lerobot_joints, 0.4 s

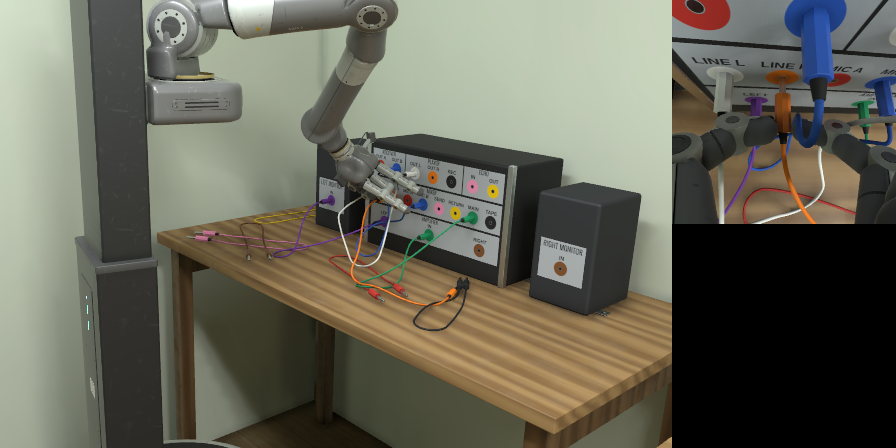R joints 40 76 44 127 36 -66 41, 599 61 150, 67 4 -74, 17 -98 10, 12, tips 0 -18 157, 30 127 155, 0 17 159, -30 127 155. Torso joints 988. Camera -419 -1528 599, 47 84 -27, 88 -48 3
{"j1.pos": 39.7, "j2.pos": 76.3, "j3.pos": 44.3, "j4.pos": 127.2, "j5.pos": 35.5, "j6.pos": -66.4, "j7.pos": 40.7, "grip.pos": 8, "thumb_x.pos": 0.0, "thumb_y.pos": -17.8, "thumb_z.pos": 157.4, "index_x.pos": 30.3, "index_y.pos": 127.2, "index_z.pos": 154.5, "middle_x.pos": 0.0, "middle_y.pos": 17.1, "middle_z.pos": 159.3, "ring_x.pos": -30.3, "ring_y.pos": 127.2, "ring_z.pos": 154.5, "t1.pos": 987.5}

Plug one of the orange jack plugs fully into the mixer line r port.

{"j1.pos": 43.6, "j2.pos": 76.9, "j3.pos": 43.3, "j4.pos": 130.8, "j5.pos": 28.0, "j6.pos": -66.9, "j7.pos": 41.7, "grip.pos": 6, "thumb_x.pos": 0.0, "thumb_y.pos": -15.5, "thumb_z.pos": 156.5, "index_x.pos": 30.3, "index_y.pos": 124.0, "index_z.pos": 157.5, "middle_x.pos": 0.0, "middle_y.pos": 14.4, "middle_z.pos": 158.4, "ring_x.pos": -30.3, "ring_y.pos": 122.7, "ring_z.pos": 158.0, "t1.pos": 987.5}
